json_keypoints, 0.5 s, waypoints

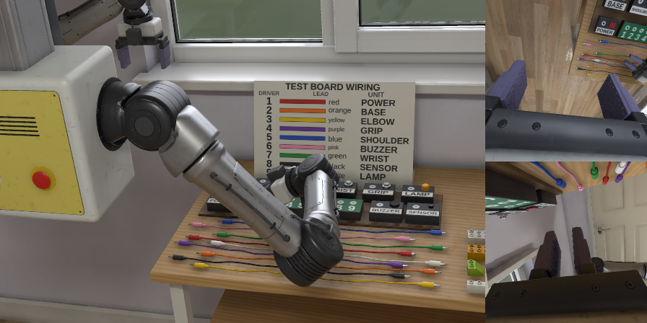R 409 -296 100, 17 87 -47, -98 19 0, 19. L 506 -7 399, 0 0 -100, 0 -100 0, 94. Base. Camera -1072 -758 974, 85 28 -45, 27 -96 -9
{"right": {"points": [388.5, -400.0, 155.6, 427.8, -299.6, 99.5, 389.6, -292.1, 99.6]}, "left": {"points": [506.2, -7.4, 518.9, 506.2, -64.4, 398.9, 506.1, 49.6, 398.9]}, "base": [0.0, 0.0, 0.000]}

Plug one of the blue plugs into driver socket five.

{"right": {"points": [403.4, -318.4, 97.3, 445.8, -219.3, 41.1, 407.8, -210.7, 41.2]}, "left": {"points": [506.0, -7.1, 519.1, 506.0, -64.0, 399.0, 505.9, 50.0, 399.1]}, "base": [-0.1, 0.0, 0.000]}
